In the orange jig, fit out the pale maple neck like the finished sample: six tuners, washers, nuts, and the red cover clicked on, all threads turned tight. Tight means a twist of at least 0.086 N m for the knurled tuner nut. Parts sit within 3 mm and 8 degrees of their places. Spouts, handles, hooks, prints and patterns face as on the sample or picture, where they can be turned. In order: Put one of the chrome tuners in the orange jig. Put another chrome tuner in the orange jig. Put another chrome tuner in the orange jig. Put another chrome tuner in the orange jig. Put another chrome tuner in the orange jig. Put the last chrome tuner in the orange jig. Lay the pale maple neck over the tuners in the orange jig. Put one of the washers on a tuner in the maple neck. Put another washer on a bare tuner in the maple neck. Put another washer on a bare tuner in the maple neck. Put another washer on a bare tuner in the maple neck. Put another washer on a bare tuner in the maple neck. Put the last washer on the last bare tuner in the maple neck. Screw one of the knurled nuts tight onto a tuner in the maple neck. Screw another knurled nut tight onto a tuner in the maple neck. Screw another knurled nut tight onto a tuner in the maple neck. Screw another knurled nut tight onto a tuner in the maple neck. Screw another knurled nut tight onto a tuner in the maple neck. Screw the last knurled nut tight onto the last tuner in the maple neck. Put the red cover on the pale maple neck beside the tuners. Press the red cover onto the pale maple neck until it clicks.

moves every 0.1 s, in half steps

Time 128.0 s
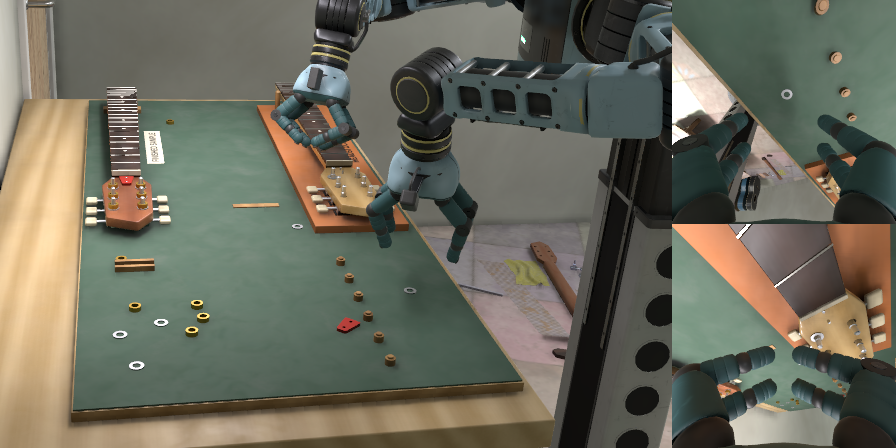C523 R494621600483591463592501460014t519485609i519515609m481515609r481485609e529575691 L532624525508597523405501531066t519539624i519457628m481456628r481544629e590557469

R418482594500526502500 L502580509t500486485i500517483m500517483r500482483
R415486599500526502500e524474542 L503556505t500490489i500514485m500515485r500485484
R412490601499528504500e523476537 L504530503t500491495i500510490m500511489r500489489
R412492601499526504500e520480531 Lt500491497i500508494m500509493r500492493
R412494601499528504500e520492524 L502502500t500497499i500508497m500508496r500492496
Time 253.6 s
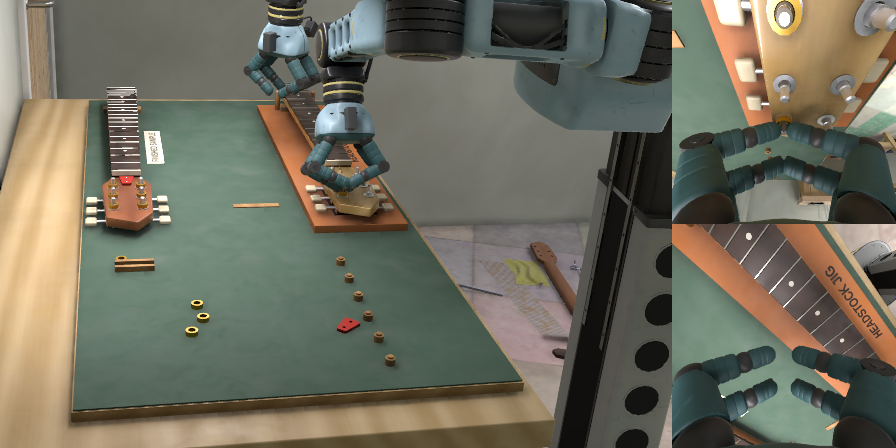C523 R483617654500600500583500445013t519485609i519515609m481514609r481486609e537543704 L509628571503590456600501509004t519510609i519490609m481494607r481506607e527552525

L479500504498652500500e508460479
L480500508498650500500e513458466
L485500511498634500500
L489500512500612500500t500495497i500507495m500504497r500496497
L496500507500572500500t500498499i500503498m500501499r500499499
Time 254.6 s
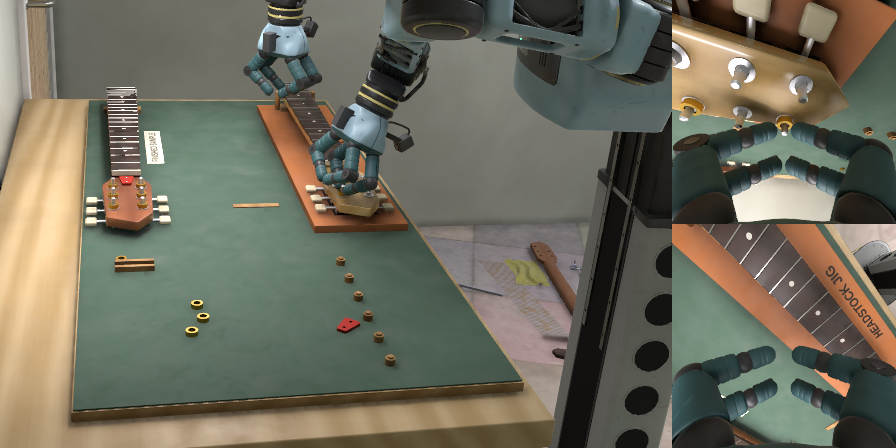C523 R483617654500600500583500445013t519485609i519515609m481514609r481486609e537543704 L504628574460589480545500411012t519514609i519486609m481490607r481510607e531544517

Li500499500
hold
hold
L505498495500470500500
L508498489500438500500
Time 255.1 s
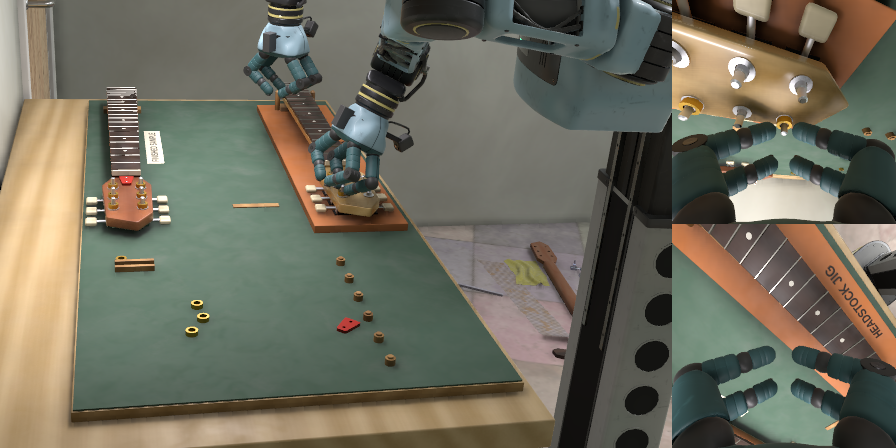C523 R483617654500600500583500445013t519485609i519515609m481514609r481486609e537543704 L504628573460589479548500412013t519515609i519485609m481487608r481513608e531544517

L513496486500398500500
L515496487500372500500m500499501r500501501
L520496490500356500500
L524498493500350500500
L527498497500350500500
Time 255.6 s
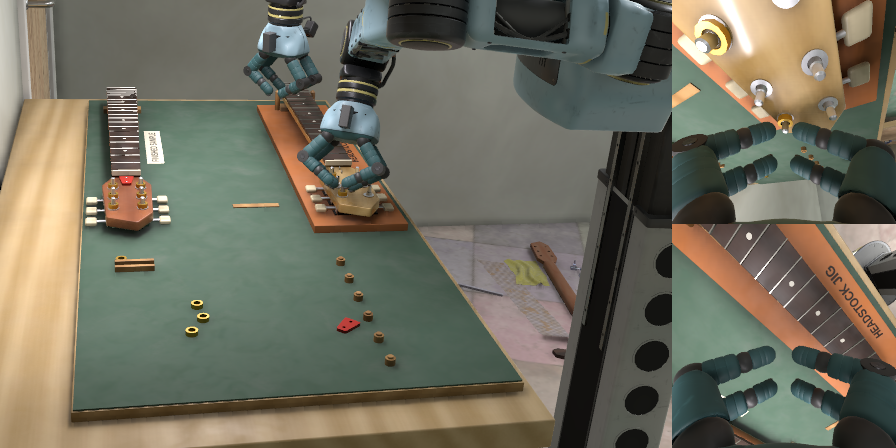C523 R483617654500600500583500445013t519485609i519515609m481514609r481486609e537543704 L508627571492589456598500482013t519515609i519485609m481486609r481514609e528550525

L527498499500350500500
L525498505500350500500
L523500509500348500500e503526474
L517500516500348500500e508520463
L513500517500348500500e512514449
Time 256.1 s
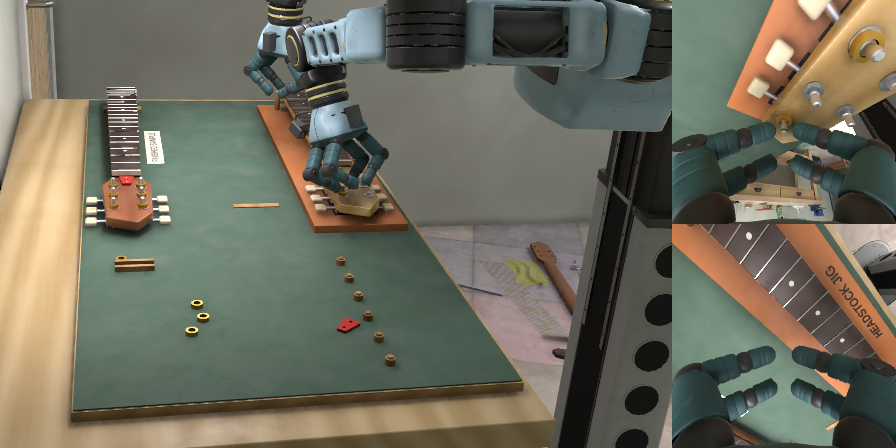C523 R483617654500600500583500445013t519485609i519515609m481514609r481486609e537543704 L513627573535590473561500579013t519515609i519485609m481486609r481514609e528556522

L508500520500348498500
L504498519502348498500
L500498520502348498500
L496498520502348500500
L490498518500348500500
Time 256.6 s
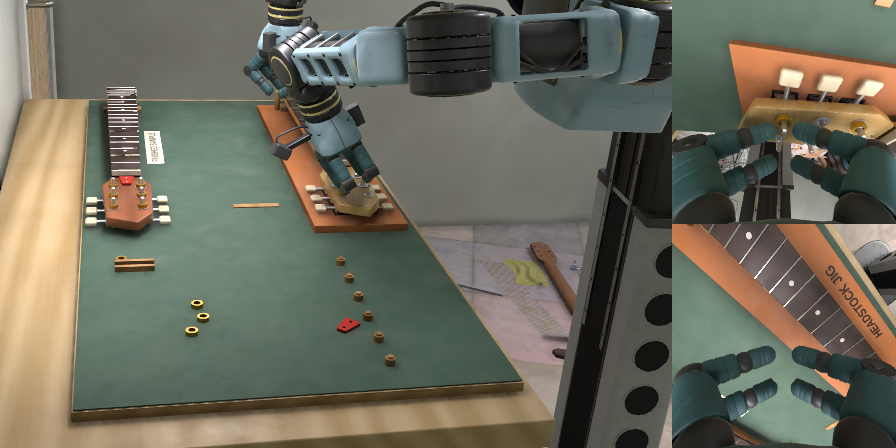C523 R483617653500600500583500445013t519485609i519515609m481514609r481486609e538543704 L514627578540589520457499590013t519515609i519485609m481486609r481514609e534558506

Re496502497 L487498516500348498500e548482424
L483498511502348498500
L480498506502350500500
L481498502502352500500
L482500498502354498500e518470481
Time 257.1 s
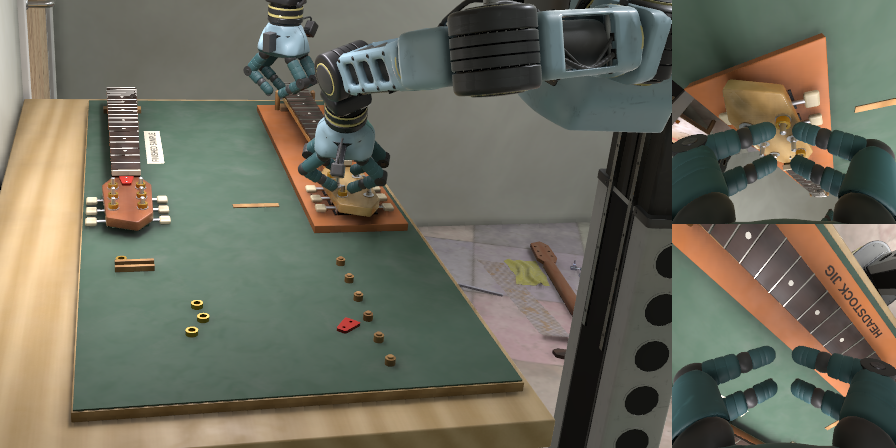C523 R483617653500600500583500445013t519485609i519515609m481514609r481486609e537544704 L509627581500590544400499503013t519515609i519485609m481486609r481514609e543553493

L483500494504352499500e508498491
L483500493504352501500e493516505
L484500489504364503500e482526517
L486498489504386503500t500495500i500505500m500505500r500495500e476522528
Re498496498 L491498492502424502500
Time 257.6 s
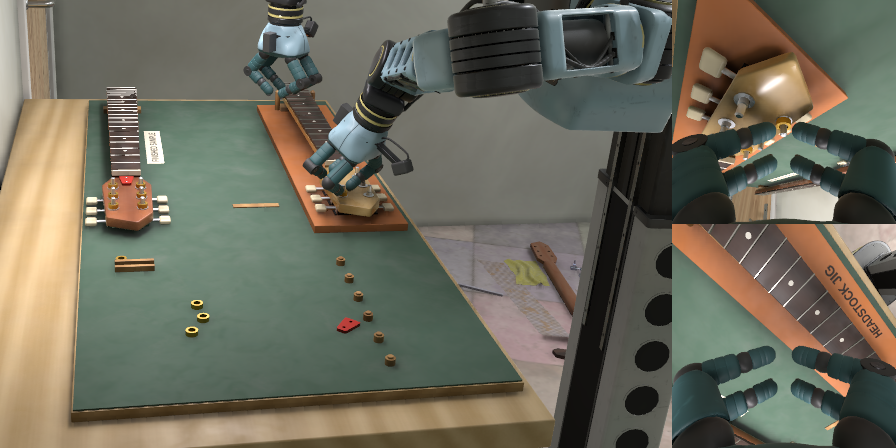C523 R483617653500600500583500445013t519485609i519515609m481514609r481486609e537544704 L504628579463589526443500418011t519514609i519486609m481487609r481513609e542554494

Lt500495500i500505500m500505500r500495500
Lt500499500i500500501m500505500r500495500
L502502498500496500500t500501500i500499500m500505500r500495500
Lt500499500i500501500m500501500r500499500
Lt500494496i500509494m500507494r500494494
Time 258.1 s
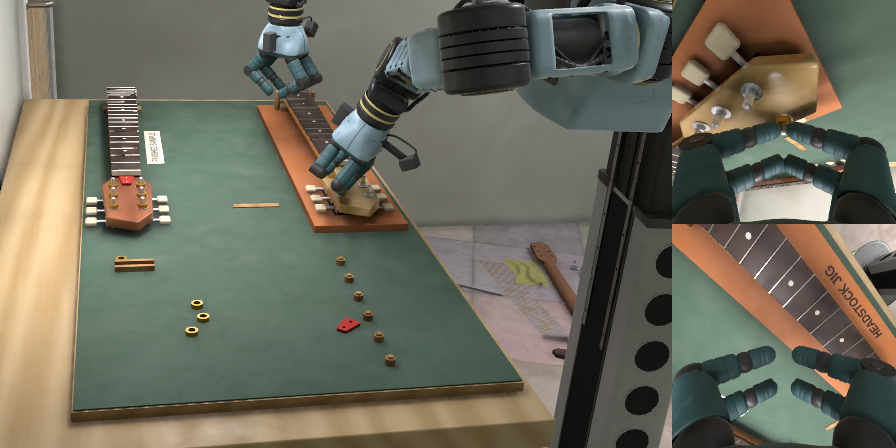C523 R483617653500600500583500445013t519485609i519515609m481514609r481486609e537543704 L504628578459589519458500409004t519510609i519489609m481494609r481507608e540554497

Lt500490493i500515489m500512489r500488489
Lt500487488i500519482m500517483r500484483
Lt500486487i500521480m500517483r500483483
Lt500485487i500522479m500517483
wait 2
L504500503500526500500
L507500506500558500500
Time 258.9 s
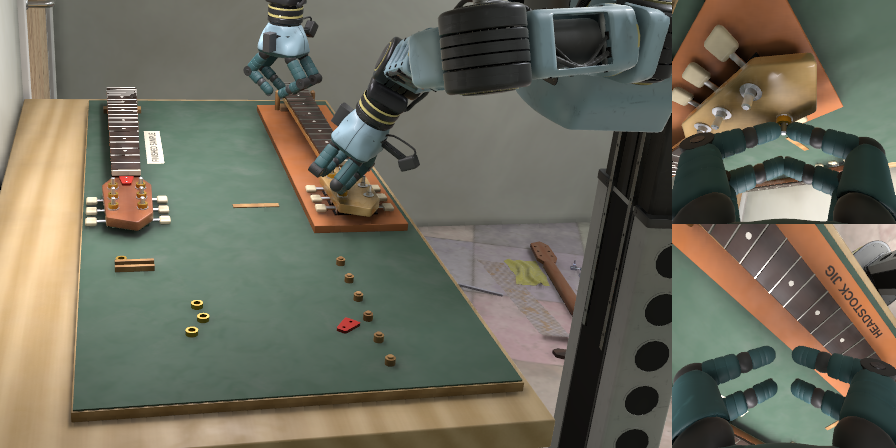C523 R483617654500600500583500445013t519485609i519515609m481514609r481486609e537543704 L504628579461589522452500412004t519510609i519490609m481496607r481505606e540554496

L513500509500594500500
L516502509500618502500
L520500510502632502500
L521502506502638502500
L522500502502640500500
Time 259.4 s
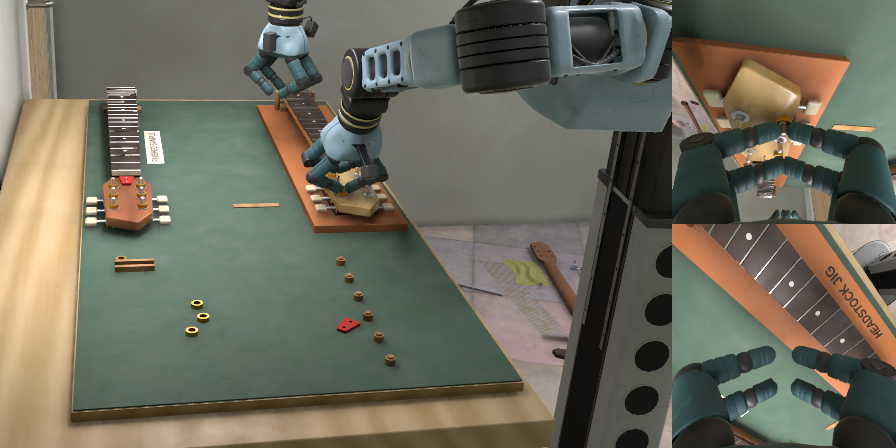C523 R483617654500600500583500445013t519485609i519515609m481514609r481486609e537543704 L508628581491590543402500480004t519510609i519490609m481496607r481505606e544552492

L523500498502642500500
L524500495502642500500
L522500490504642499500
L521500486502642498500
L518500483502642500500e454510574
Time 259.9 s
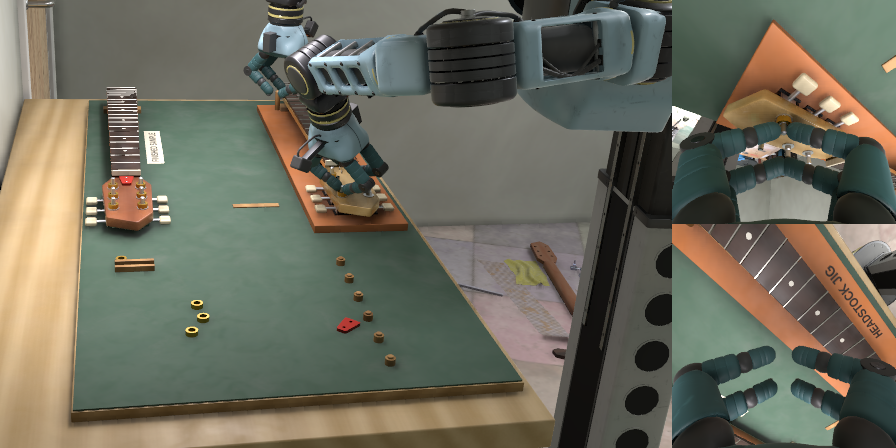C523 R483617654500600500583500445013t519485609i519515609m481514609r481486609e537543704 L513628580532589531431500573004t519510609i519490609m481496607r481505606e538558500

L514500480500642500500
L511500478500642500500
L505500476500642500500
L500500478500642500500
L496500479500640500500
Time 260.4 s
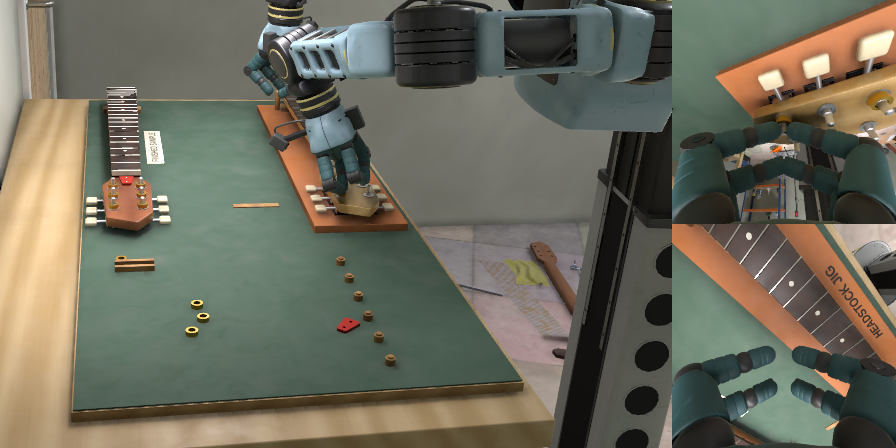C523 R483617654500600500583500445013t519485609i519515609m481514609r481486609e537543704 L514628574543590489526499597004t519510609i519490609m481496607r481505606e530559516

L494500480498640502500
L489500483498636502500e488480551
L487500485498632502500e492472537
L486500489498624500500
L485500493500618500500
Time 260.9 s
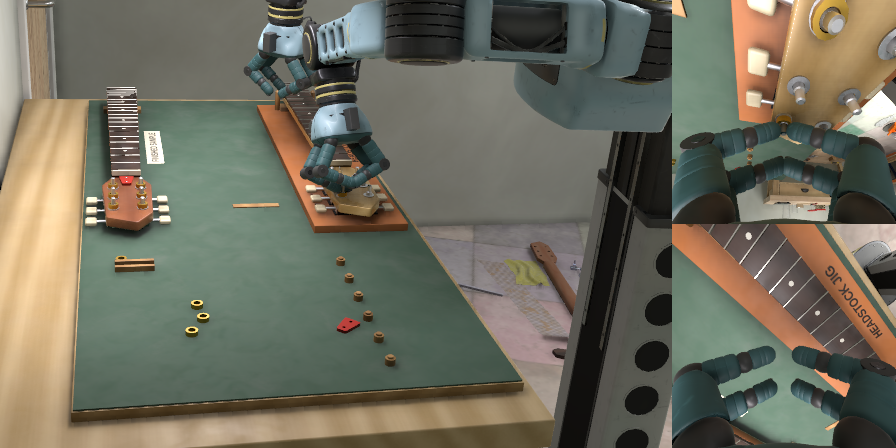C523 R483617654500600500583500445013t519485609i519515609m481514609r481486609e537543704 L511628571515589458594500535004t519510609i519490609m481496607r481505606e527554525

L485502495500610500500
L486502497500604500500
L487502502500596500500
L487500502498590500500
L489500504500582500500
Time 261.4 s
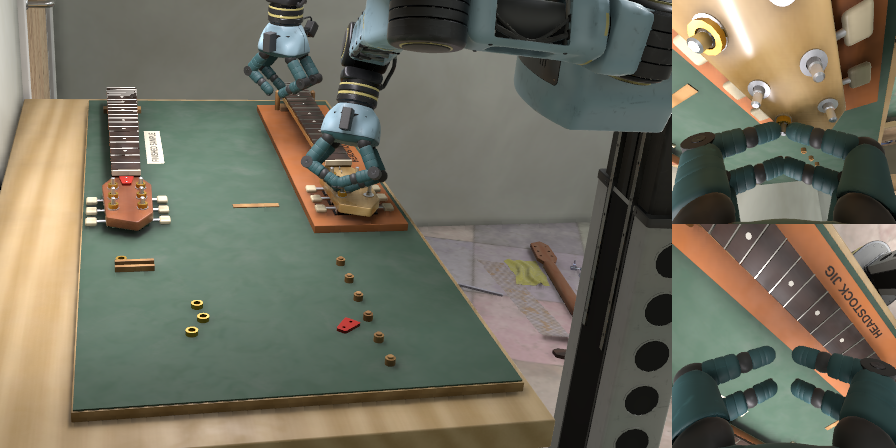C523 R483617654500600500583500445013t519485609i519515609m481514609r481486609e537543704 L507628571484589458594500465003t519509608i519490609m481496607r481505606e528550524

L491502504500576500500
L493502505500568502500
L495502505500560502500t500489491i500517484m500513488r500487488
L497502504498540500500t500496497i500507495m500505496r500495496
Lt500501500i500499500m500499500r500501500
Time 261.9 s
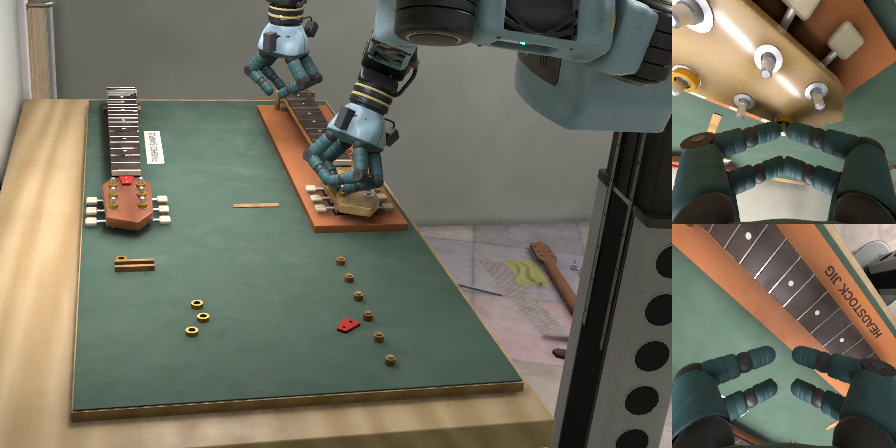C523 R483617653500600500583500445013t519485609i519515609m481514609r481486609e537543704 L505628572468589468571501429004t519509608i519490609m481495607r481506607e529547520

Lt500503500i500497500m500497500r500503500
L502502500500502500500t500505500i500495500m500496500r500504500
L502500498
Lt500502500m500495500r500504500
Li500499500m500495501r500504501
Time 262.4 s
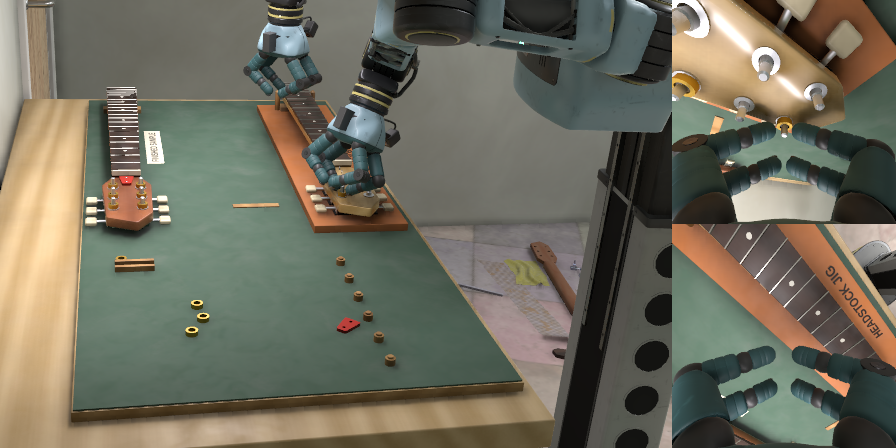C523 R483617654500600500583500445013t519485609i519515609m481514609r481486609e537543704 L505628572467589469569500428013t519514608i519485609m481489607r481511607e529546520

Lt500500501r500504502
hold
Lm500498501
Lr500501501
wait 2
L500494490505490503500
L496490479513478509500t500502500i500498500m500498500r500503500
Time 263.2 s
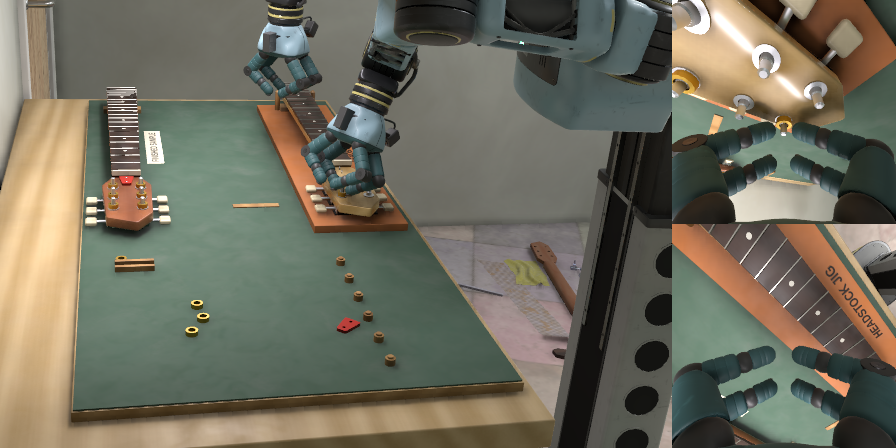C523 R483617654500600500583500445013t519485609i519515609m481514609r481486609e537543704 L505628572468589469571502430013t519514609i519485609m481485609r481514609e529546520

L493488464522460513500
L490490449529446516500r500502500
L486492436537428520500
L484496427542414523500
L483498423546404524500
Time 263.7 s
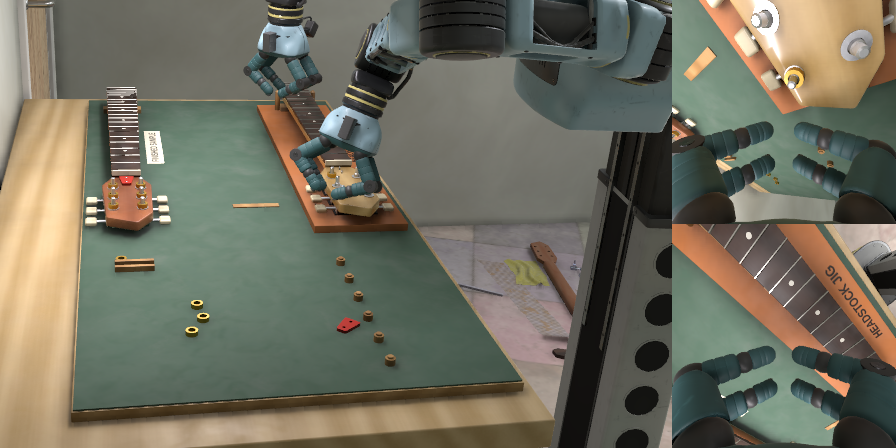C523 R483617654500600500583500445013t519485609i519515609m481514609r481486609e537543704 L502626560468592476593525473017t519516609i519483610m481484609r481516609e535547506

L483500421548398524500
L483502423551396522500
L481504425551394521500
L480504429552394517500
L477504432550392514500e559518442
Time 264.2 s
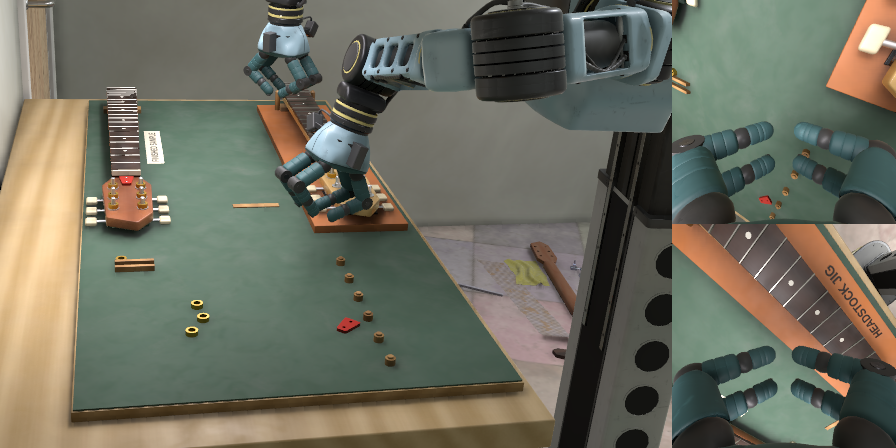C523 R483617653500600500583500445013t519485609i519515609m481514609r481486609e537543704 L497627545469594487578533554017t519516609i519483610m481484609r481516609e547553488

L477504434549392510500
L474504438549392510500
L473504440550392506500
L471502441548392506500
L469502441549392502500
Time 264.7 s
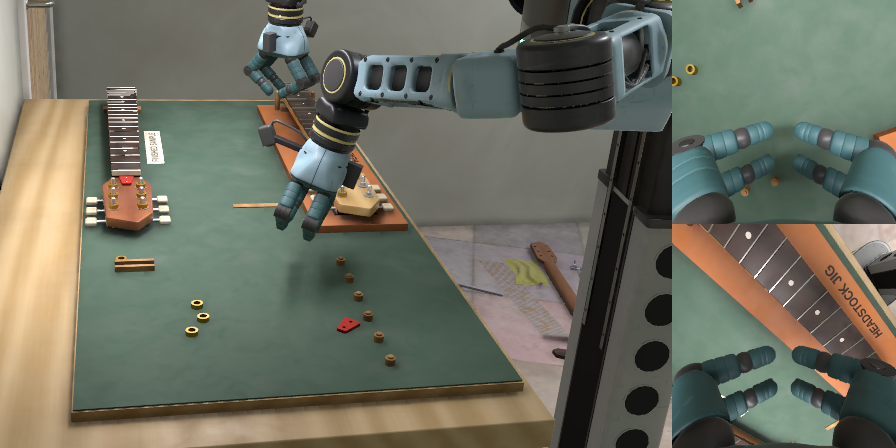C523 R483617653500600500583500445013t519485609i519515609m481514609r481486609e537543704 L491628532471596497512506599017t519516609i519483610m481484609r481516609e558557480

L465500442547392499500
L461500441547392497500
L459498441548392495500e512502492
L455498440546390493500e507502497
L453496438547390489500
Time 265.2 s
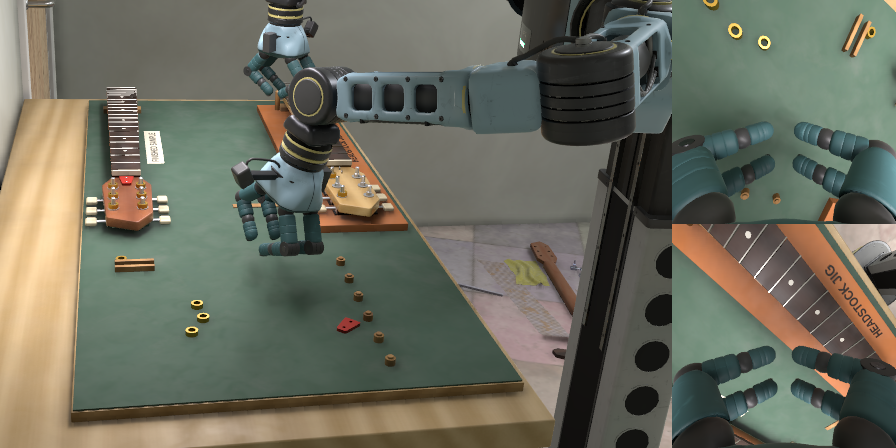C523 R483617653500600500583500445013t519485609i519515609m481514609r481486609e537543704 L483628520472596508438475574017t519516609i519483610m481484609r481516609e563559477

L452496435546392487500
L450498433546392485500
L449500430544392482500
L447502428545392479500
L448502426543394478500
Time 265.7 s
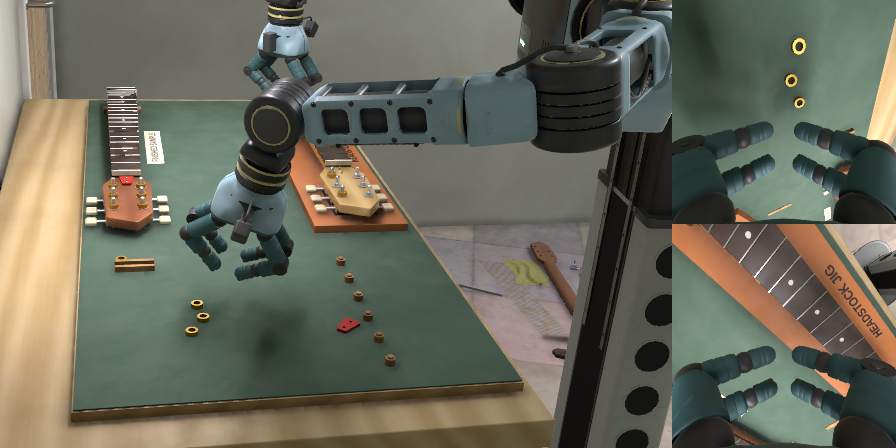C523 R483617653500600500583500445013t519485609i519515609m481514609r481486609e537543704 L472628505474595519403474498017t519516609i519483610m481484609r481516609e560561478

L450504425542398476500
L457508430537410479500
L463512440533422480500
L473516452524440484500
L480516465517456487500
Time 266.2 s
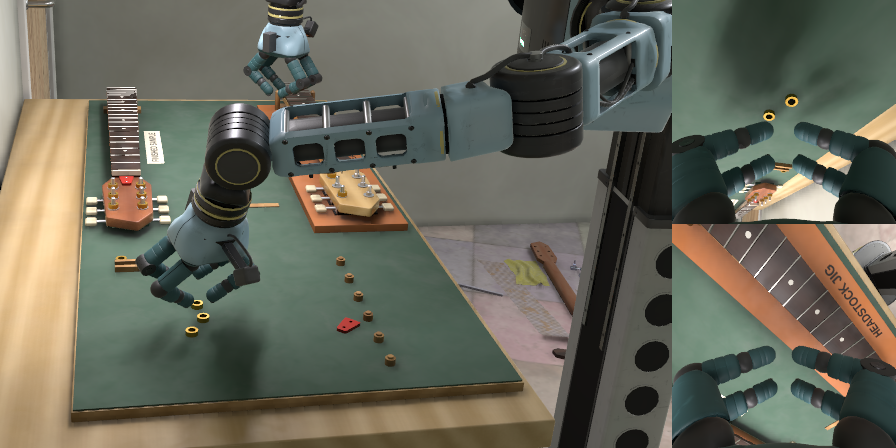C523 R483617653500600500583500445013t519485609i519515609m481514609r481486609e537543704 L463630492475593528420496440017t519516609i519483610m481484609r481516609e553564484

L490514480510474492500
hold
hold
hold
hold
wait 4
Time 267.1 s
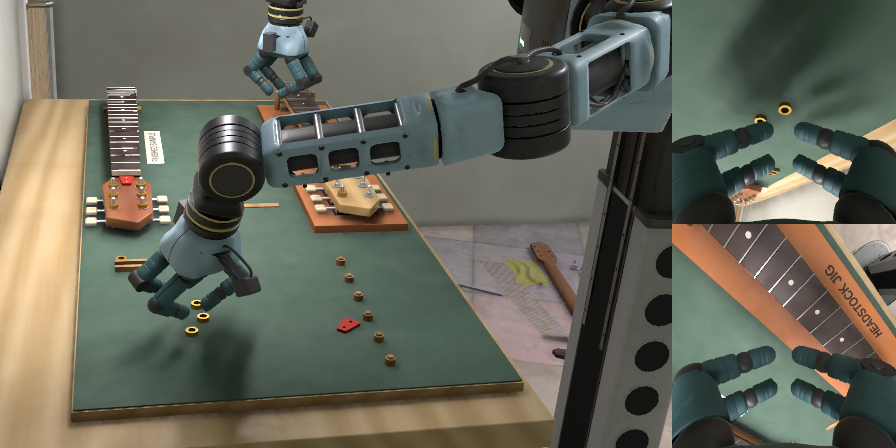C523 R483617653500600500583500445013t519485609i519515609m481514609r481486609e537543704 L462632490475593528425500433017t519516609i519483610m481484609r481516609e550566486

L504496503
hold
hold
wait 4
Re493490494 L500510502e487496514
L497520504498498500500e484502517
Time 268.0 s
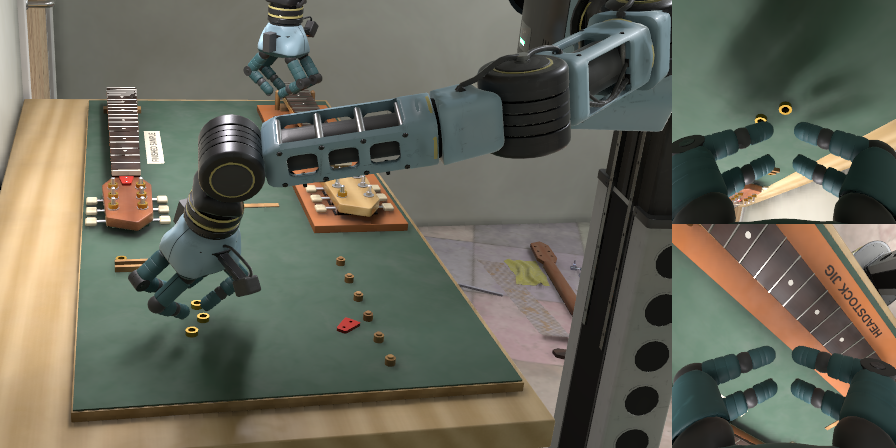C523 R483617653500600500583500445013t519485609i519515609m481514609r481486609e537543704 L462632490475593528425500433017t519516609i519483610m481484609r481516609e550566486

L497528504
L499532504
L502524502
L502516500
L504508501
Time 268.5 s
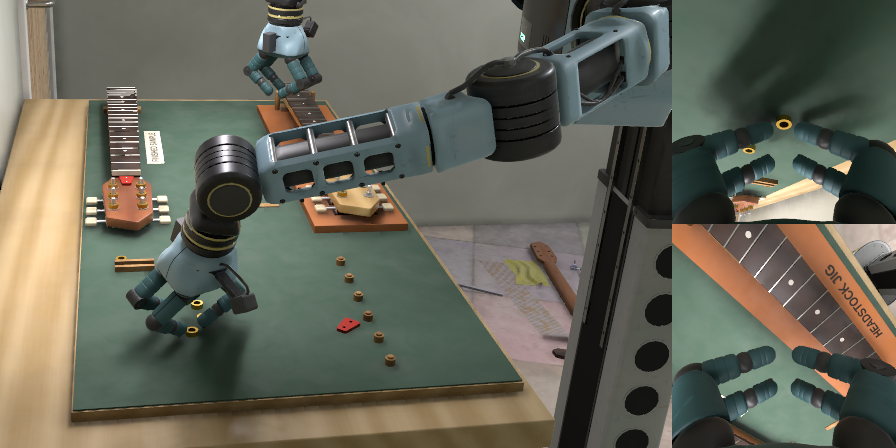C523 R483617653500600500583500445013t519485609i519515609m481514609r481486609e537542704 L461638491475593528426500433017t519516609i519483610m481484609r481516609e548567489

hold
hold
Lt500495500i500505500m500505500r500495500
L502498502
Lt500495500i500505500m500505500r500495500
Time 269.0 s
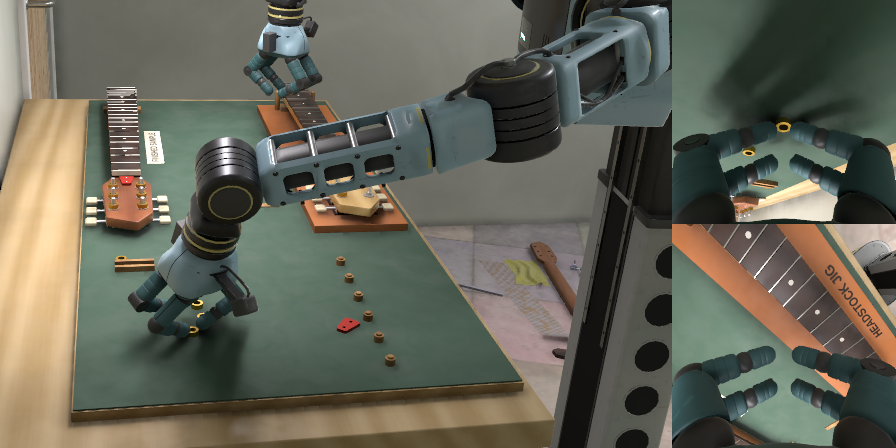C523 R483617653500600500583500445013t519485609i519515609m481514609r481486609e537542704 L461638491475593527426500433009t519512609i519487610m481487609r481513609e548568489

Lt500495500i500506500m500505500r500495500
Lt500500499i500500499m500505500r500495500
Lm500505500r500495500
Lt500501500m500505500r500495500
Lt500498500i500503499m500500499r500499499
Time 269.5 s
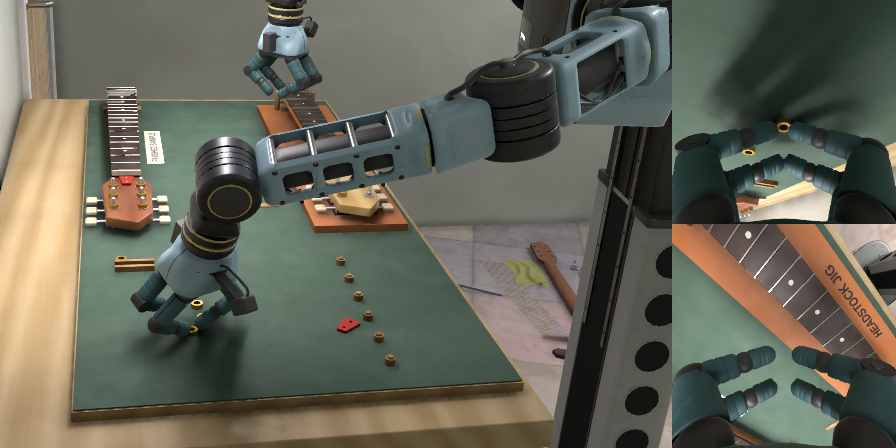C523 R483617653500600500583500445013t519485609i519515609m481514609r481486609e537542704 L461638491475593527426500433008t519511609i519487609m481493609r481507610e548568489

Lt500496499i500506498m500502498r500498497
Lm500502497
Lm500503498r500497498
Lt500497498
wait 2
L505490503
L507478507
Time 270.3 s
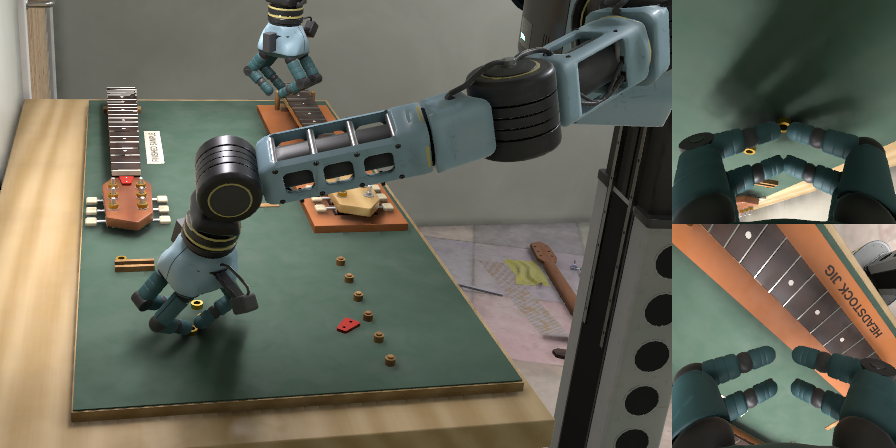C523 R483617653500600500583500445013t519485609i519515609m481514609r481486609e537542704 L461638491475593527426500433004t519510609i519489609m481493608r481506608e548567489

L514462519500498500500
L523450535500496500500t500497498i500506496m500504498r500497497
L537446559500494500500
L549446579500492500500t500496498i500507495m500505497r500495497
L558450597500490500500
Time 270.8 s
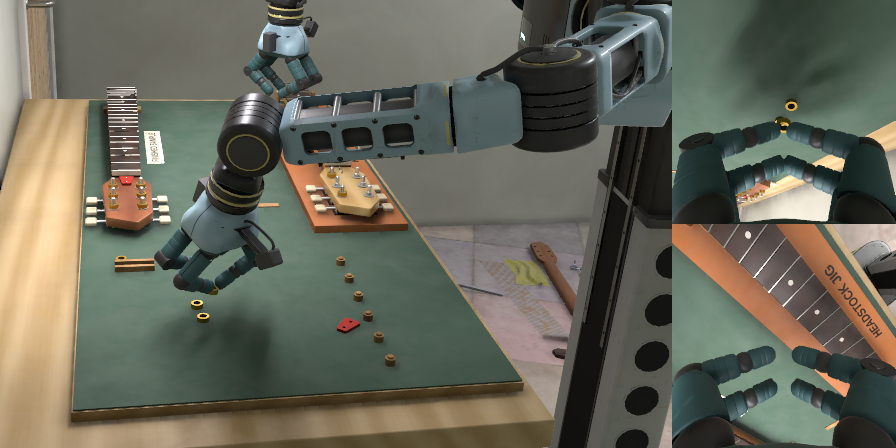C523 R483617653500600500583500445013t519485609i519515609m481514609r481486609e537542704 L467628501474593526429499430004t519510609i519489609m481494608r481506608e556562482

L564454607500490500500
L569462614502488500500
L570468616502488498500
L572474619502488498500
L572478619502488498500
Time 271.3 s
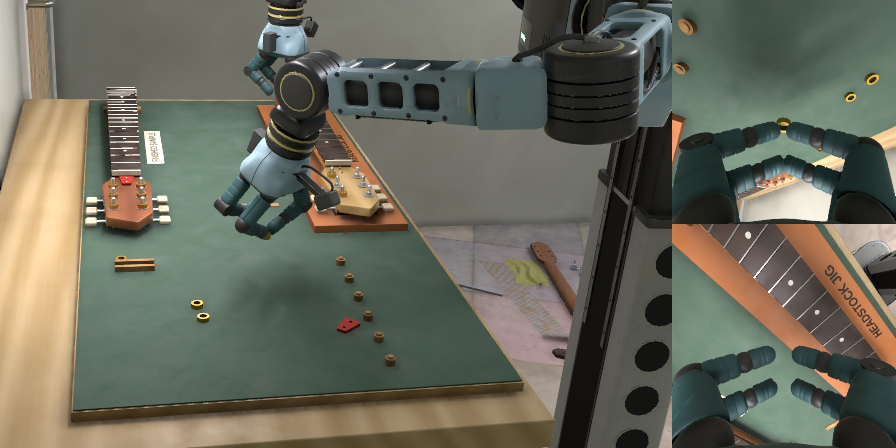C523 R483617653500600500583500445013t519485609i519515609m481514609r481486609e537542704 L481621525471593523435499424004t519510609i519489609m481494608r481506608e564558477

L571482621502488498500e493490503
L571486621502488498500e482488509
L571488621500488498500
L572492619500490500500
L572494619500488500500
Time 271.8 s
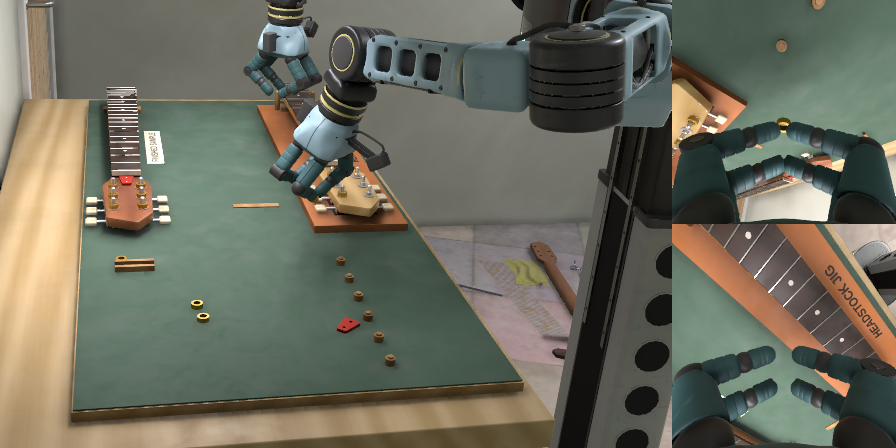C523 R483617653500600500583500445013t519485609i519515609m481514609r481486609e537542704 L495618550469593520442499418004t519510609i519489609m481494608r481506608e560556478

L572498619502488500500
L572500617502488500500
L569502612502488500500
L563504603502490500500e432504562
L554506588502492498500
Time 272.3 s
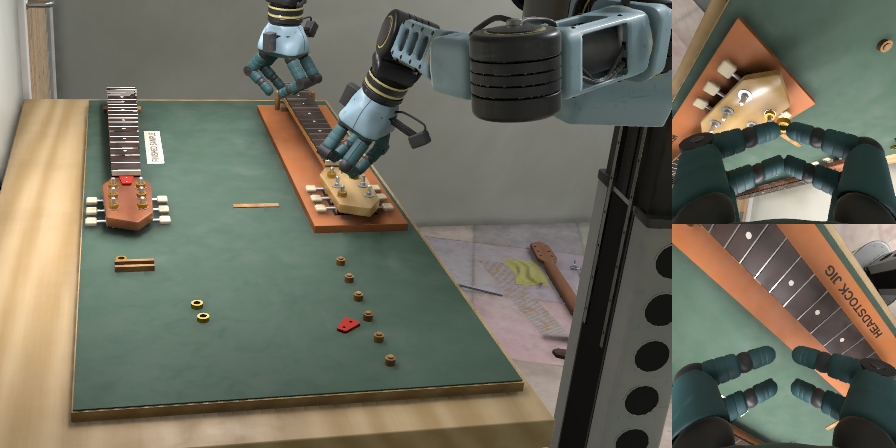C523 R483617653500600500583500445013t519485609i519515609m481514609r481486609e537542704 L509619573467593518450499414004t519510609i519489609m481494608r481506608e547558488

L541510568502494500500
L531512547
L519508526502496500500
L512504513
Li500508494
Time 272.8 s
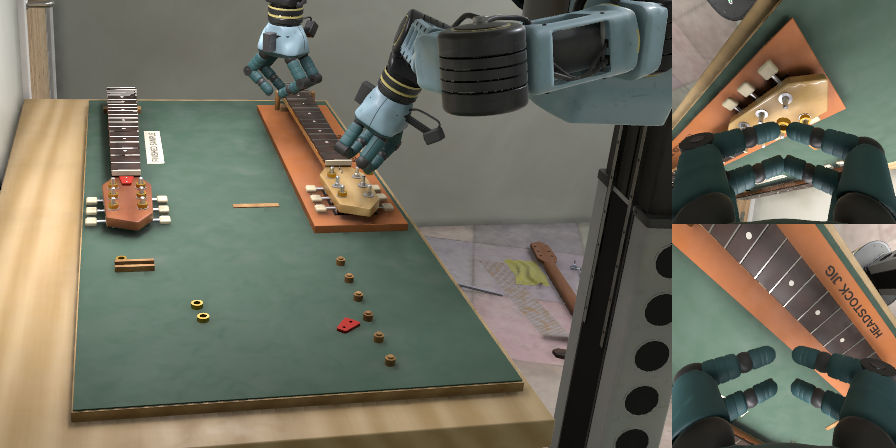C523 R483617653500600500583500445013t519485609i519515609m481514609r481486609e537541704 L514620581467593518453500412004t519510609i519489609m481494608r481506608e540559496

hold
hold
hold
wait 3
L501500496
hold
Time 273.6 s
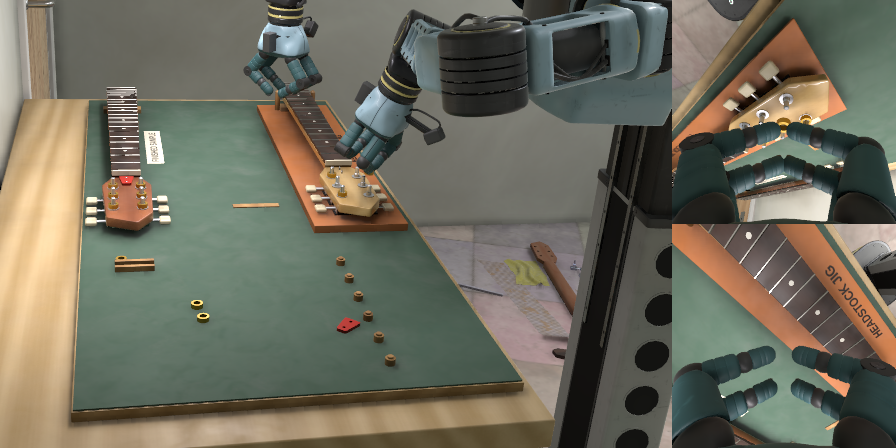C523 R483617654500600500583500445013t519485609i519515609m481514609r481486609e537541704 L514621581467593518453500412004t519510609i519489609m481494608r481506608e540559496

hold
hold
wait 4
L505506497
L509514494
L509518494
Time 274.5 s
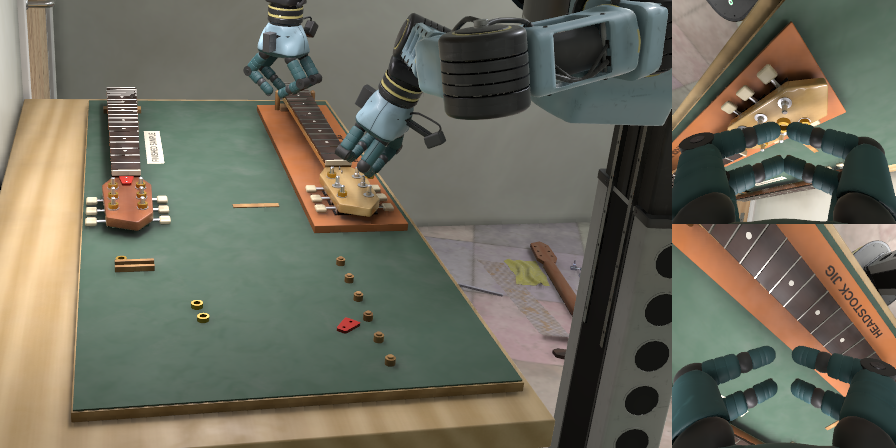C523 R483617654500600500583500445013t519485609i519515609m481514609r481486609e537541704 L514622581467593518453500412004t519510609i519489609m481494608r481506608e541560496

L505518495
L502514498
L502514498
L502514500
L502516498
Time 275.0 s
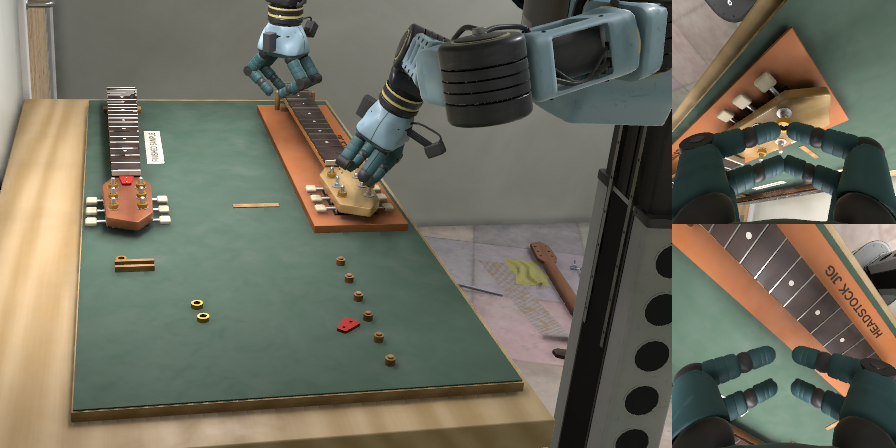C523 R483617654500600500583500445013t519485609i519515609m481514609r481486609e537541704 L514625580467593518453500412004t519510609i519489609m481494608r481506608e541562495

L502516498
L502514498
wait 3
Lt500498499i500504498m500502499r500497499
Lt500499500i500500501m500500499r500500499
Lt500502500i500498500m500498500r500502500
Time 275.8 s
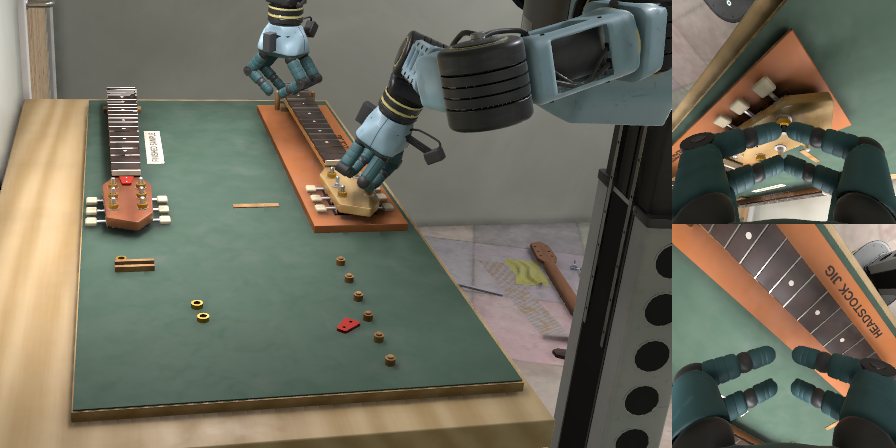C523 R483617653500600500583500445013t519485609i519515609m481514609r481486609e537541704 L515627580467593518453500412004t519510609i519490609m481494608r481506609e541563496

Lt500505500i500495500m500496500r500504500
Lt500507500i500494500m500493500r500507500
Lt500504500i500497500r500507500
Lm500495500
hold
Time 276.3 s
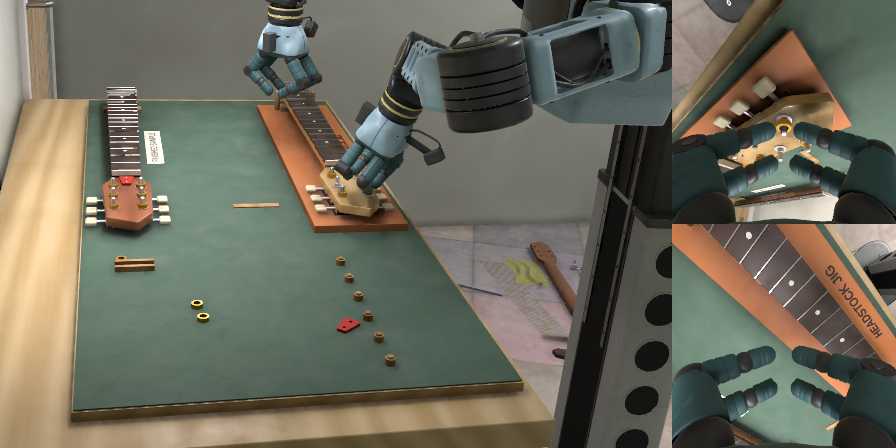C523 R483617653500600500583500445013t519485609i519515609m481514609r481486609e537541704 L515628580467593518453500412015t519516609i519485609m481486608r481514609e541563496

L500500500
L500500502498502500500
L497500504
hold
hold
